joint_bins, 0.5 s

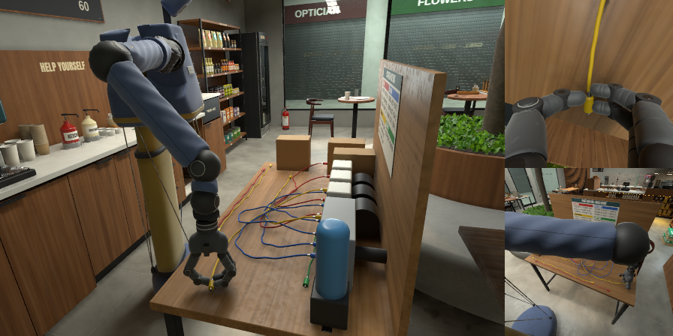R joints 48 91 -92 72 -47 8 74, 364 -1012 18, -1 -7 -100, 100 5 -2, 7, tips 0 -16 158, 15 11 159, -15 16 160. Torso joints 913. Base. Camera 543 -1743 637, -5 94 -34, 100 4 -5

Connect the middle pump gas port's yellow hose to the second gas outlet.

130 132 132 132 123 127 127 0 128 126 129 128 129 129 128 128 128 128 128 128 128
